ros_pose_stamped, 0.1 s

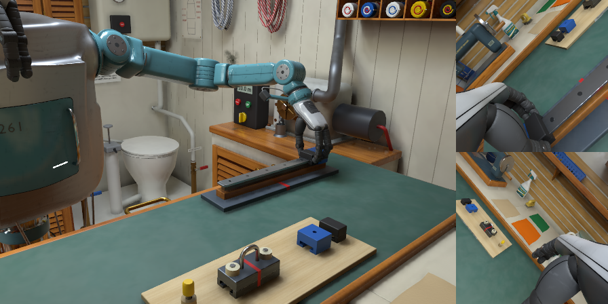R 409 -129 326, 0 0 -100, 100 0 0, 96, tips 15 -12 123, 21 106 124, 4 106 125. L 529 527 57, 0 0 -100, -98 22 0, 39, tips 16 -19 124, 24 -73 125, 6 -73 125. Camera 1001 -343 391, -62 72 -32, 75 66 1
right_pose: {position: {x: 0.4088, y: -0.1295, z: 0.3259}, orientation: {x: -0.707, y: -0.707, z: 0.000, w: 0.000}}
right_gripper: {position: 0.0960}
right_thumb: {thumb_x: 0.0150, thumb_y: -0.0120, thumb_z: 0.1231}
right_index: {index_x: 0.0212, index_y: 0.1056, index_z: 0.1243}
right_middle: {middle_x: 0.0040, middle_y: 0.1063, middle_z: 0.1253}
left_pose: {position: {x: 0.5290, y: 0.5267, z: 0.0568}, orientation: {x: -0.626, y: 0.779, z: 0.001, w: 0.001}}
left_gripper: {position: 0.0387}
left_thumb: {thumb_x: 0.0155, thumb_y: -0.0191, thumb_z: 0.1244}
left_index: {index_x: 0.0236, index_y: -0.0730, index_z: 0.1251}
left_middle: {middle_x: 0.0061, middle_y: -0.0728, middle_z: 0.1253}

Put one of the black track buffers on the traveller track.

right_pose: {position: {x: 0.4090, y: -0.1291, z: 0.3259}, orientation: {x: -0.707, y: -0.708, z: 0.000, w: 0.000}}
left_pose: {position: {x: 0.5292, y: 0.5281, z: 0.0568}, orientation: {x: -0.623, y: 0.782, z: 0.001, w: 0.001}}
left_gripper: {position: 0.0252}
left_thumb: {thumb_x: 0.0156, thumb_y: -0.0206, thumb_z: 0.1244}
left_index: {index_x: 0.0237, index_y: -0.0725, index_z: 0.1251}
left_middle: {middle_x: 0.0061, middle_y: -0.0723, middle_z: 0.1253}
